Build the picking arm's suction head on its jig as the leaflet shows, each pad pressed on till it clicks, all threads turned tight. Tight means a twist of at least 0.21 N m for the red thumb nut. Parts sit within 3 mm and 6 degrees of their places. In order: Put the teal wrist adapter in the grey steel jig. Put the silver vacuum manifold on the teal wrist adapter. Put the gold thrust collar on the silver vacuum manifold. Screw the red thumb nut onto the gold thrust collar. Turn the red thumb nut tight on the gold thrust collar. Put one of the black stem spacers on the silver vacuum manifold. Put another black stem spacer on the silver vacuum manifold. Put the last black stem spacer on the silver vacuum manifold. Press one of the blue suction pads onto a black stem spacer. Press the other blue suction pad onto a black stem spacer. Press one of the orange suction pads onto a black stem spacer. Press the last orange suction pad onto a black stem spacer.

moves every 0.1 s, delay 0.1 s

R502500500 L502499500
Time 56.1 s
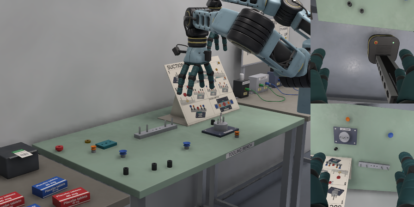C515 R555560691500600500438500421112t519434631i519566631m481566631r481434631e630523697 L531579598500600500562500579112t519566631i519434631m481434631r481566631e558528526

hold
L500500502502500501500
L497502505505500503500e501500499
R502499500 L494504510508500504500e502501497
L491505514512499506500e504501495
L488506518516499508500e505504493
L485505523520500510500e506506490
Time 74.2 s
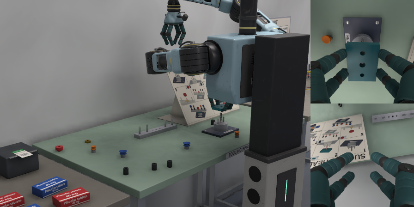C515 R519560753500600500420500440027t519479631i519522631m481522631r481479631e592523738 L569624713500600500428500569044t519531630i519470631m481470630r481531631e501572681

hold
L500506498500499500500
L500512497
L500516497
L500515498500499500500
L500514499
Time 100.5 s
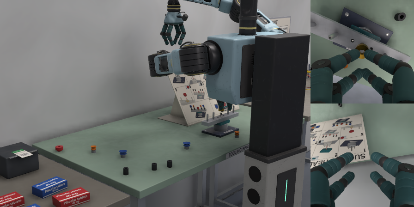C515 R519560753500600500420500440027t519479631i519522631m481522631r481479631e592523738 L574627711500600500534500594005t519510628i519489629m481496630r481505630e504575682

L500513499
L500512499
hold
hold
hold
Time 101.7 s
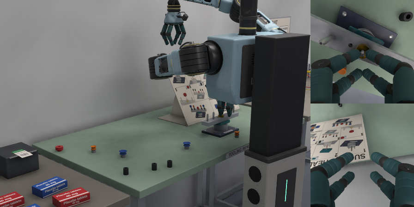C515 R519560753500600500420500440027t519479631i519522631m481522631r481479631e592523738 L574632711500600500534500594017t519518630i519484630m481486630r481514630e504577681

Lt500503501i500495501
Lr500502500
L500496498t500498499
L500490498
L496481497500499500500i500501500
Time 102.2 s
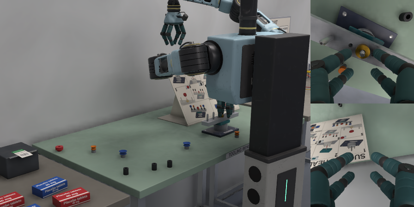C515 R519560753500600500420500440027t519479631i519522631m481522631r481479631e592523738 L574631711500600500534500594031t519523631i519476631m481477631r481523631e503577681

L489472495500498500500
L475468491500496500500
L458468485500493501500
L442473479500491501500
L431479475500489501500
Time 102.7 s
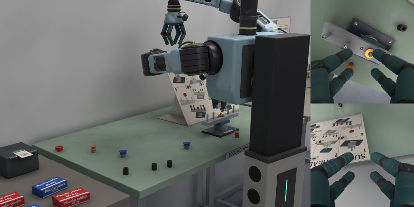C515 R519560753500600500420500440027t519479631i519522631m481522631r481479631e592523738 L562619707500600501527499596030t519523631i519477631m481477631r481523631e492572676

L427487473499488500500e444499448
L425492473499487500500
L425497473499487501500
L424499473499488501500
L424502473499488501500
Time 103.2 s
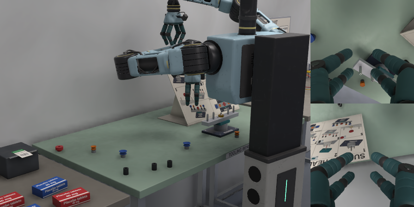C515 R518560752500600500420500440027t519479631i519522631m481522631r481479631e592523738 L530615696501600501509499600030t519523631i519477631m481477631r481523631e470571650

L424503472499488501500
L425505472499487501500
L424506473499487501500
L425507473499487501500
L425507473499488501500
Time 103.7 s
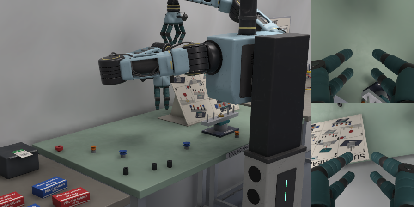C515 R518560752500600500420500440027t519479631i519522631m481522631r481479631e592523738 L498617685501600501491499600030t519523631i519477631m481477631r481523631e463568617

L425508473499488501500
L425509473499488501500
L424510473500487502500
L424511473500487502500
L424511473500487502500
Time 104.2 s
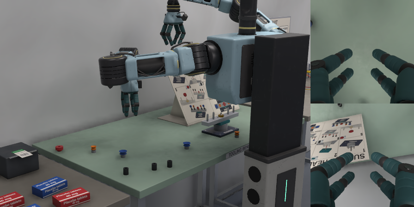C515 R518560752500600500420500440027t519479631i519522631m481522631r481479631e592523738 L467621673501600501473500596030t519523631i519477631m481477631r481523631e467564597

L425512473500488501500
L425512473500488501500
L425513473500488501500
L426514473499488502500
L426515473499488502500
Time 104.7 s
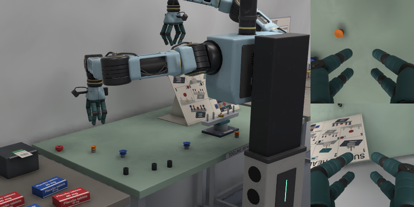C515 R518560752500600500420500440027t519479631i519522631m481522631r481479631e592523738 L435626662502600501457500590030t519523631i519477631m481477631r481523631e468564593

L429516474500488502500e493505518
L435517476500489502500
L446517480500491502500
L461516485499493502500
L476513490
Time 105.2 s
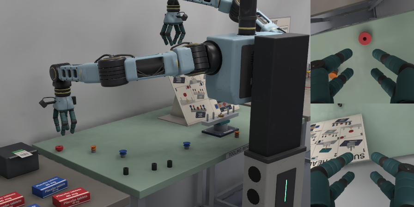C515 R518560752500600500420500440027t519479631i519522631m481522631r481479631e592523738 L409634653502600501444500583030t519523631i519477631m481477631r481523631e465567602

hold
L496503497500499502500
hold
hold
hold
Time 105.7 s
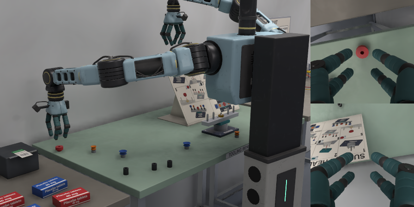C515 R518560752500600500420500440027t519479631i519522631m481522631r481479631e592523738 L406636652500600500443500582030t519523631i519477631m481477631r481523631e465568604

hold
hold
L502498500
L503498501
hold
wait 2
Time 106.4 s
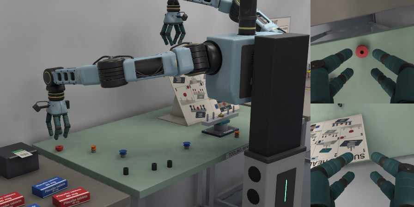C515 R518560752500600500420500440027t519479631i519522631m481522631r481479631e592523738 L406636652500600500443500582030t519523631i519477631m481477631r481523631e465568604

L502506500
L502513500
L502521499
L502524499
L502523499
L502519500
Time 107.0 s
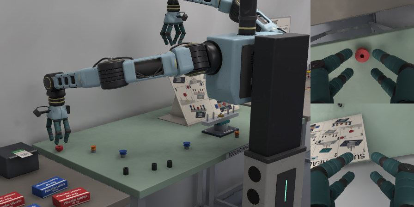C515 R518560752500600500420500440027t519479631i519522631m481522631r481479631e592523738 L406643652500600500443500582030t519523631i519477631m481477631r481523631e465570605

L502515500
L502512500
hold
hold
hold
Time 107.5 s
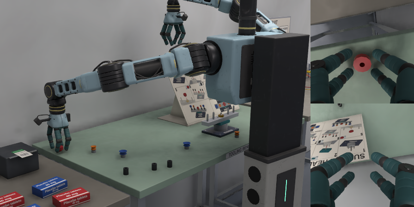C515 R518560752500600500420500440027t519479631i519522631m481522631r481479631e592523738 L406649652500600500443500582030t519523631i519477631m481477631r481523631e465572607

L502499500
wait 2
Lt500496500i500506500m500505500r500495500
hold
Lt500496500i500506500
Lt500496500i500506500m500505500r500495500
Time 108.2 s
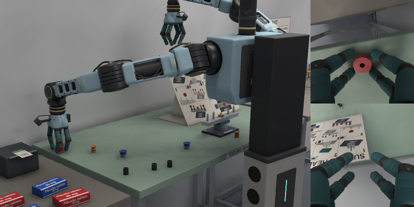C515 R518560752500600500420500440027t519479631i519522631m481522631r481479631e592523738 L406649652500600500443500582021t519520631i519482631m481481631r481519631e465572607

Lt500496500i500506500m500505500r500495500
Lt500496500i500506500r500495500
Lt500496500i500506500m500505500r500495500
Lt500496500i500506500m500505500r500495500
Lt500496500i500506500r500495500
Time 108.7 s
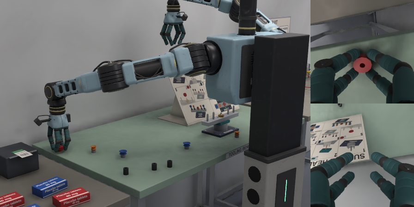C515 R518560752500600500420500440027t519479631i519522631m481522631r481479631e592523738 L406649652500600500443500582007t519514631i519490631m481488631r481512631e465572607

Lt500496500i500506499m500505500r500495500
Lt500495500m500505500r500495500
Lt500495500i500504499m500505500r500494500
Lt500495500m500505500
Lt500498500i500503499m500502499r500497499
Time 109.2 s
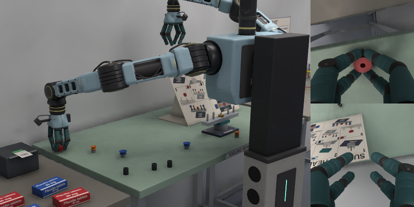C515 R518560752500600500420500440027t519479631i519522631m481522631r481479631e592523738 L406649652500600500443500582000t519509632i519492632m481492632r481509632e465572607

Lt500494498i500510496m500509496r500490496
Lt500490495i500517492m500515492r500484492
Lt500488494i500520490m500519491r500480490
hold
R506503501 L502495500i500514492
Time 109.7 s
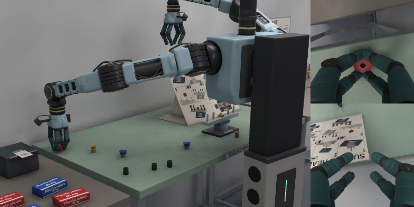C515 R518560752500600500420500440027t519479631i519522631m481522631r481479631e592523738 L406649652500600500443500582000t520504630i519499629m481497630r481503630e465572607

R512510503 L502489500m500513493r500486492
R520520507 L506484502500499500500
R528529511 L515481507500496500500
R535538514 L528481516500492500500
R541545516 L541480524500488500500
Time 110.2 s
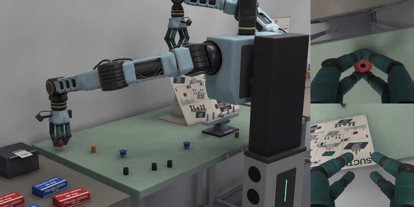C515 R526569756500600500420500440027t519479631i519522631m481522631r481479631e602525745 L410644654500600500439500580000t520504630i519499630m481497630r481504630e465570603

R545549518 L552480531500485500500
R547551519 L560480535500483499500
R547551518 L564481537500481499500
R547552518 L566482539501481499500
R547552518 L567483539500480499500
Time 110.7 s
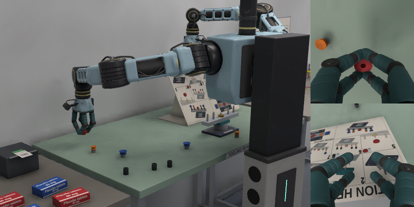C515 R544590764499600500420500440027t519479631i519522631m481522631r481479631e621533754 L433636669499600500422499562000t520504630i519499630m481497630r481504630e466568600

R546551518 L568483539500480499500
R544549517e534519505 L568483540500480499500e494502524
R540544516 L567483540501481499500
R534537513 L567484540500481498500
R526529510 L567485539500480498500
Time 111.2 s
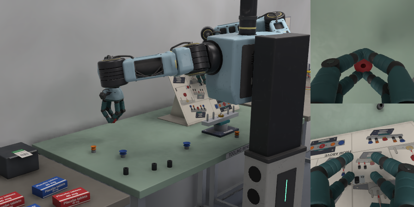C515 R562611771500600500420499440027t519479631i519522631m481522631r481479631e636541757 L461629686499600500407499538000t520504630i519499630m481497630r481504630e464569609

R518519506 L567485539500480499500
R510510503 L567485539500480499500
L567485539501481499500
L567485539501481499500
L566485538501481499500e513503560
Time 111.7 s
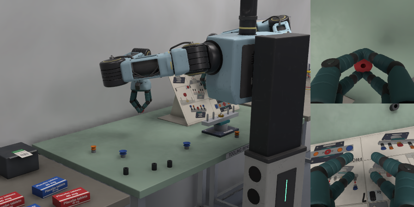C515 R566616773500600500420500440027t519479631i519522631m481522631r481479631e639543757 L489623703499600500400499510000t520504630i519499630m481497630r481504630e464572631

L566485538500480499500e518500562
L563486536500481500500
L558487534500483500500
L549489528501486500500
L538491521501489499500
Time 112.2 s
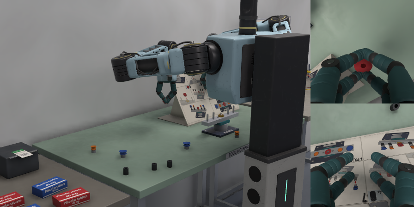C515 R566616773500600500420500440027t519479631i519522631m481522631r481479631e639543757 L514617719499600499401499484000t520504630i519499630m481497630r481504630e473572656

L525494513501492499500
L513497506
hold
hold
hold
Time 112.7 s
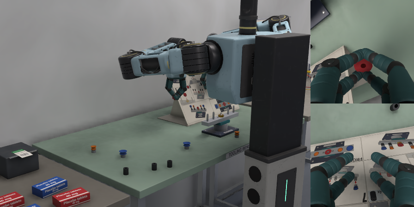C515 R566616773500600500420500440027t519479631i519522631m481522631r481479631e639543757 L521616723500600500403500477000t520504630i519499630m481497630r481504630e477572661

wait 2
R499499498 L499499498
L499500497
R498499498
R499499498 L499500498
hold
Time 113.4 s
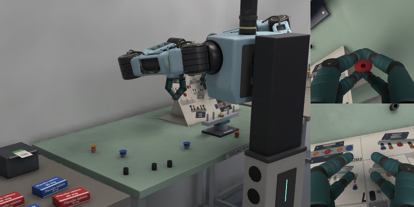C515 R566616773500600500420500440027t519479631i519522631m481522631r481479631e639543757 L520616722500600500403500477000t520504630i519499630m481497630r481504630e476572661

hold
hold
B499499500
B494495504
B483488512
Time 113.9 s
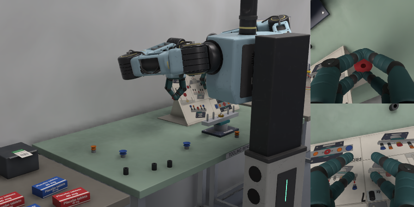C515 R566616773500600500420500440027t519479631i519522631m481522631r481479631e639543757 L520616722500600500403500476000t520504630i519499630m481497630r481504630e477572660

B471479520
B462470526
B455464531
B452462533
B452463533
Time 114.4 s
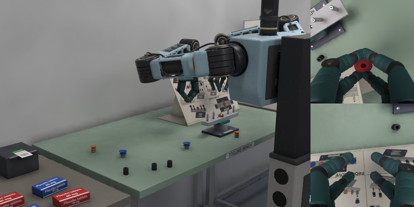C515 R579615764500600500426500433027t519479631i519522631m481522631r481479631e653543755 L538616708500600500406500467000t520504630i519499630m481497630r481504630e500572643

B457467530
B464472525
B474480518
B486489510
hold
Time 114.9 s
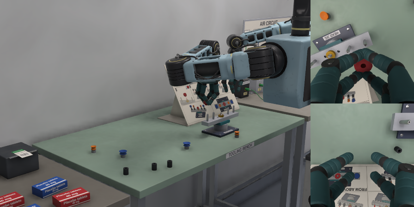C515 R589615757500600500432500427027t519479631i519522631m481522631r481479631e663543754 L554616699500600500408500460000t520504630i519499630m481497630r481504630e521572631

hold
hold
hold
hold
hold
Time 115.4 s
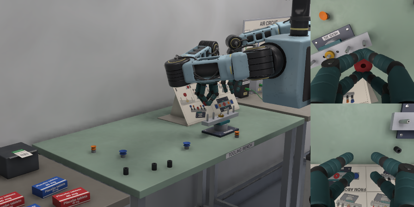C515 R588616757500600500432500427027t519479631i519522631m481522631r481479631e663543754 L553616699500600500408500460000t520504630i519499630m481497630r481504630e520572631

hold
hold
hold
hold
hold
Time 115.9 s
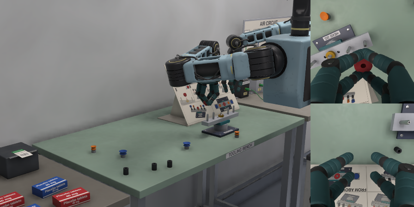C515 R588616758500600500432500427027t519479631i519522631m481522631r481479631e663543754 L552616700500600500408500460000t520504630i519499630m481497630r481504630e520572631

L507501503500499500500
L514504509500497500500
L523507516500495500500
L529509521500494500500
L532510523501494500500
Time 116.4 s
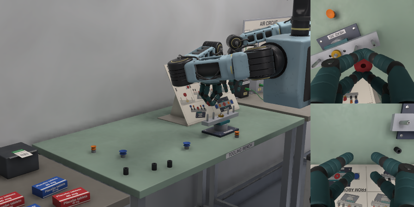C515 R588616758500600500432500427027t519479631i519522631m481522631r481479631e663543754 L559618704500600499410500456000t520504630i519499630m481497630r481504630e524573637

L531510522501494500500
L527508519501494500500
L520505514501495500500
L512503508
hold
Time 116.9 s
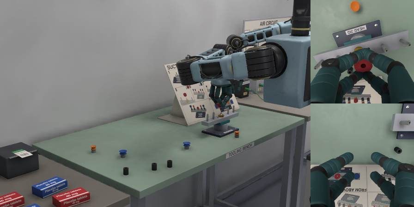C515 R589616758500600500432500427027t519479631i519522631m481522631r481479631e663543754 L569621712500600500414500449000t520504630i519499630m481497630r481504630e531574646

hold
hold
L500504498501494500500
L501509499500488500500
L501514499500484500500
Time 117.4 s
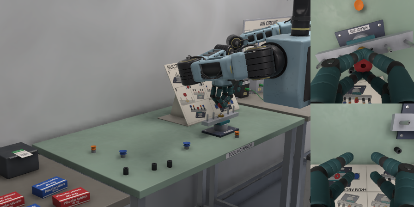C515 R588616758500600500432500427027t519479631i519522631m481522631r481479631e663543754 L569623713500600500417500444000t520504630i519499630m481497630r481504630e532575646

L501516499500483500500
L500515498500488500500
L500513498
L500508498
hold
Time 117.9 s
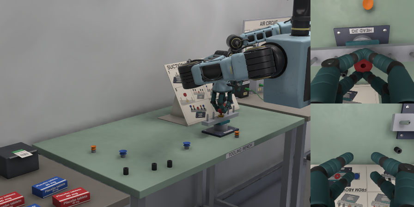C515 R588616758500600500432500427027t519479631i519522631m481522631r481479631e663543754 L570629713500600500427500432000t520504630i519499630m481497630r481504630e532578646

hold
hold
L500500498501517500500
L500500498500535500500
L500500498500555500500
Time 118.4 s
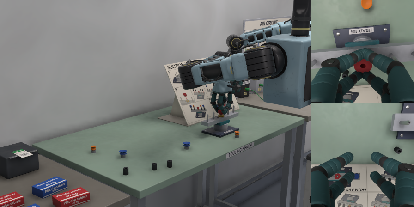C515 R589616758500600500432500427027t519479631i519522631m481522631r481479631e663543754 L570629713499600500417500444000t520504630i519499630m481497630r481504630e532577646

L500500499500566500500
L499500499500572500500
L499500499500574500500
L499500499500575501500
L499500499500575501500
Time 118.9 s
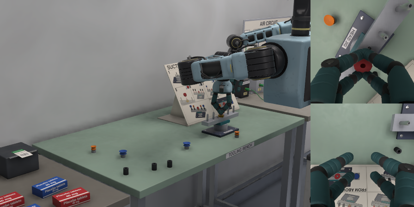C515 R589616757500600500432500427027t519479631i519522631m481522631r481479631e663543754 L570629713500600500409500541000t520504629i519498630m481497630r481504630e531574646

L500500499500575501500
L500500500500575500500
L500500500500575500500
L500500500500575500500
L500500500501575501500
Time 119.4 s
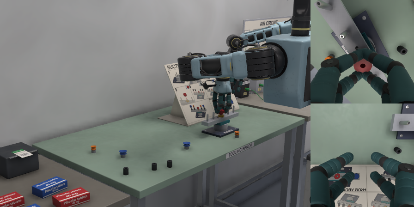C515 R588616757500600500432500427027t519479631i519522631m481522631r481479631e663543754 L569629712500600500495500600000t520504629i519498630m481497630r481504630e531571647

L500500500501575501500
L500500500500575501500
L501500500500575500500
L501500500500575500500
L501500500501575500500
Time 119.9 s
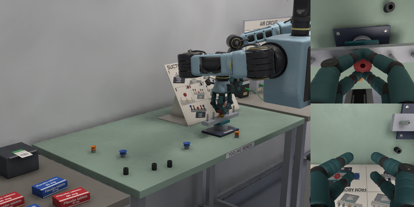C515 R588616757500600500432500427027t519479631i519522631m481522631r481479631e663543754 L569629713500600500587500550000t520504629i519498630m481497630r481504630e531568647

L501500500501576500500
L501500500500576501500
L501500499500576501500
L501500499500575501500
L501500499500575500500
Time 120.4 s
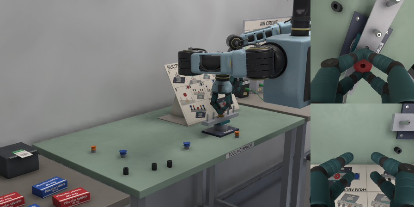C515 R588616758500600500432500427027t519479631i519522631m481522631r481479631e663543754 L569629713499600500584501445000t520504629i519498630m481497630r481504630e531566647

L501500499500575500500
L501500499500575500500
L501500499500574500500
L501500498500568500500
L501500498500558500500
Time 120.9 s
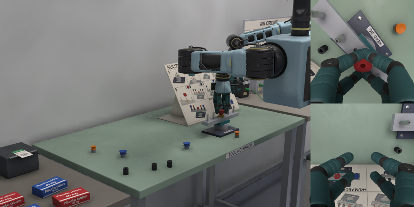C515 R588616758500600500432500427027t519479631i519522631m481522631r481479631e663543754 L569629713500600500491500400000t520504629i519498630m481497630r481504630e531565647

L501500498500538500500
hold
L500500498500506500500
hold
hold
